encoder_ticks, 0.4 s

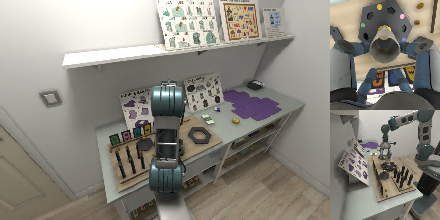R joints 24 18 11 105 0 63 -63, 480 -307 168, 1 0 -100, 93 37 1, 72, tips 0 -49 158, 49 0 157, 0 42 156, -41 0 156. Torso joints 583. Base. Camera 7 107 751, 63 -52 -58, -64 -77 0
2318,2257,2175,3245,2043,2767,1328,72,0,-49,158,49,0,157,0,42,156,-41,0,156,583,0,0,2048

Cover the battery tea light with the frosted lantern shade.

2318,2263,2191,3305,2048,2697,1317,49,0,-40,156,36,1,154,0,35,155,-35,0,155,583,0,0,2048
